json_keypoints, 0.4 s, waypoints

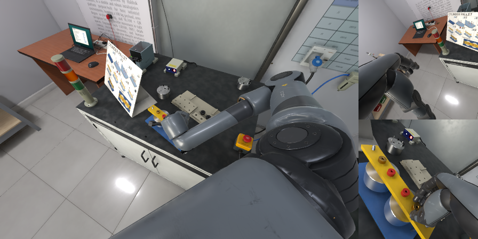R 433 -203 113, 4 -2 -100, 70 -71 4, 18, tips 17 29 124, 25 64 125, 6 64 125, -14 43 56. L 429 392 552, 0 0 -100, -100 0 0, 96, tips 17 13 122, 29 -106 123, 6 -107 125, -18 -107 121. Base. Head -28 54. Camera 114 -35 674, 51 -28 -81, -48 -88 0
{"right": {"points": [427.8, -201.2, 232.8, 419.4, -189.5, 112.1, 446.4, -216.9, 113.7], "thumb": [16.8, 29.2, 123.6], "index": [25.0, 63.9, 125.0], "middle": [5.6, 64.5, 124.6], "ring": [-13.6, 43.1, 56.2]}, "left": {"points": [429.2, 392.0, 672.1, 371.2, 391.9, 552.2, 487.2, 391.9, 552.1], "thumb": [16.9, 12.7, 121.9], "index": [29.1, -106.0, 123.5], "middle": [5.6, -106.9, 124.6], "ring": [-18.0, -107.0, 121.0]}, "base": [0.0, 0.0, 0.000], "head": [-0.495, 0.947]}

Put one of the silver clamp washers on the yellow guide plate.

{"right": {"points": [428.3, -201.3, 262.4, 413.2, -182.6, 141.3, 454.0, -224.3, 143.8], "thumb": [16.8, 19.8, 123.6], "index": [26.0, 74.2, 125.0], "middle": [5.6, 74.3, 124.6], "ring": [-13.2, 40.3, 66.5]}, "left": {"points": [429.0, 391.9, 672.3, 371.1, 391.9, 552.3, 487.1, 391.9, 552.4]}}
